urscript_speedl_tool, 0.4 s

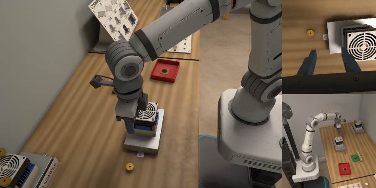R -50 475 355, 0 100 1, 21 -1 98, 50. Camera 650, -4 71 70, 100 6 0

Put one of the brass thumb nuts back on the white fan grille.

speedl(in_tool([0.017, -0.133, 0.135, 0.00, 0.00, 0.00]), a=5)
rq_move(158)
